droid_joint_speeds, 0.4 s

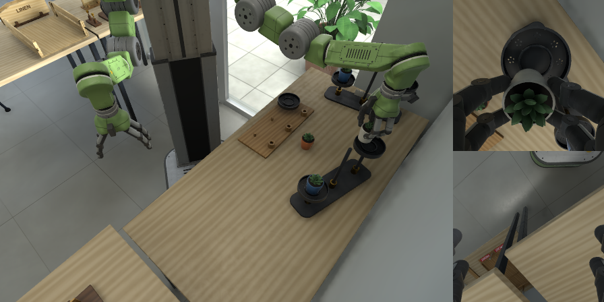R joints 9 -38 72 83 109 161 10, 387 -245 241, 0 0 -100, 0 100 0, 126, tips 18 -74 147, 18 74 147, -18 74 147, -18 -74 147. L joints 37 23 42 41 128 137 -98, 510 519 245, -1 -1 -100, 99 -17 -1, 34, tips 19 25 146, 18 -25 146, -18 -24 146, -18 24 146. Torso joints 831. Base. Camera 1015 -47 930, -61 12 -79, 22 97 -2

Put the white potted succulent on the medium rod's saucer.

[0.00, 0.00, 0.00, 0.00, 0.00, 0.00, 0.00, 0.00, 0.000, 0.000, 0.000, 0.000, 0.000, 0.000, 0.000, 0.000, 0.000, 0.000, 0.000, 0.000, 0.03, 0.23, -0.24, -0.10, 0.14, -0.20, 0.10, 0.85, 0.000, 0.000, 0.000, 0.000, 0.000, 0.000, 0.000, 0.000, 0.000, 0.000, 0.000, 0.000, 0.000, 0.000, 0.000, 0.000]
